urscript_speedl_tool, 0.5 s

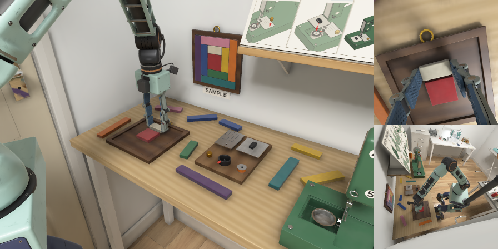R -116 450 787, 0 100 0, 80 0 -61, 55. Base. Camera 1248, -2 51 86, 100 3 0

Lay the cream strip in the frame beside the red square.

speedl(in_tool([-0.009, 0.001, 0.009, 0.00, 0.00, 0.00]), a=5)
rq_move(165)
set_base([0.000, 0.000, 0.000])
